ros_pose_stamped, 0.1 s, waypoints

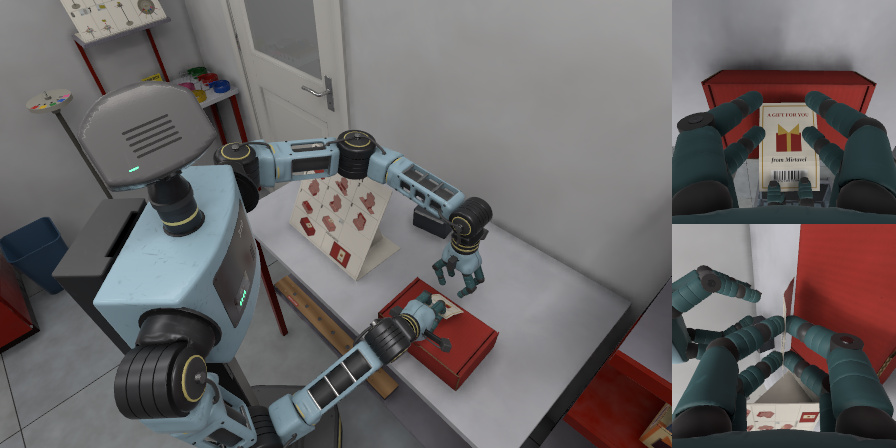R 501 75 163, 51 67 -53, -34 -41 -85, 0, tips 19 -5 130, 19 7 131, -19 5 130, -19 -8 129. L 564 152 162, -1 0 -100, 72 -70 -1, 36, tips 19 26 132, 19 -26 131, -19 -26 131, -19 26 131. Base. Camera 369 -472 991, -9 71 -70, 100 5 -8
right_pose: {position: {x: 0.5007, y: 0.0755, z: 0.1631}, orientation: {x: -0.826, y: 0.291, z: -0.150, w: 0.459}}
right_gripper: {position: 0.0000}
right_thumb: {thumb_x: 0.0189, thumb_y: -0.0054, thumb_z: 0.1297}
right_index: {index_x: 0.0186, index_y: 0.0067, index_z: 0.1309}
right_middle: {middle_x: -0.0186, middle_y: 0.0049, middle_z: 0.1296}
right_ring: {ring_x: -0.0186, ring_y: -0.0075, ring_z: 0.1293}
left_pose: {position: {x: 0.5643, y: 0.1522, z: 0.1619}, orientation: {x: -0.922, y: -0.388, z: 0.006, w: 0.002}}
left_gripper: {position: 0.0355}
left_thumb: {thumb_x: 0.0190, thumb_y: 0.0257, thumb_z: 0.1315}
left_index: {index_x: 0.0186, index_y: -0.0260, index_z: 0.1313}
left_middle: {middle_x: -0.0186, middle_y: -0.0261, middle_z: 0.1309}
left_ring: {ring_x: -0.0186, ring_y: 0.0261, ring_z: 0.1310}
base: {forward: 0.0000, left: 0.0000, turn_left: 0.000}

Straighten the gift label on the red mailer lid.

right_pose: {position: {x: 0.4937, y: 0.0685, z: 0.1310}, orientation: {x: -0.823, y: 0.298, z: -0.143, w: 0.463}}
right_gripper: {position: 0.0002}
right_thumb: {thumb_x: 0.0192, thumb_y: 0.0012, thumb_z: 0.1267}
right_index: {index_x: 0.0186, index_y: -0.0016, index_z: 0.1271}
right_middle: {middle_x: -0.0186, middle_y: -0.0024, middle_z: 0.1259}
right_ring: {ring_x: -0.0186, ring_y: 0.0005, ring_z: 0.1257}
left_pose: {position: {x: 0.5597, y: 0.1375, z: 0.1277}, orientation: {x: -0.920, y: -0.392, z: 0.001, w: -0.001}}
left_gripper: {position: 0.0353}
left_thumb: {thumb_x: 0.0190, thumb_y: 0.0259, thumb_z: 0.1316}
left_index: {index_x: 0.0186, index_y: -0.0265, index_z: 0.1314}
left_middle: {middle_x: -0.0186, middle_y: -0.0264, middle_z: 0.1315}
left_ring: {ring_x: -0.0186, ring_y: 0.0265, ring_z: 0.1312}
